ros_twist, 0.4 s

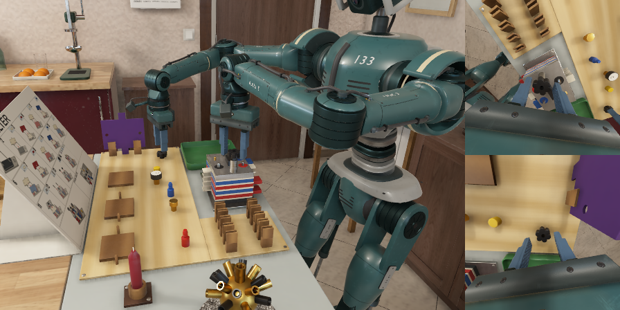R 508 -368 49, 0 0 -100, 7 -100 0, 46. L 409 -36 144, 0 -1 -100, 60 -80 0, 43. Base. Camera 785 733 522, -40 -82 -41, -90 43 2

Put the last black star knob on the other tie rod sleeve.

right_twist: {linear: {x: 0.000, y: 0.000, z: 0.000}, angular: {x: 0.00, y: 0.00, z: 0.00}}
right_gripper: {position: 0.046}
left_twist: {linear: {x: 0.000, y: 0.000, z: 0.000}, angular: {x: 0.00, y: 0.00, z: 0.84}}
left_gripper: {position: 0.000}
cmd_vel: {linear: {x: 0.000, y: 0.000}, angular: {z: 0.000}}
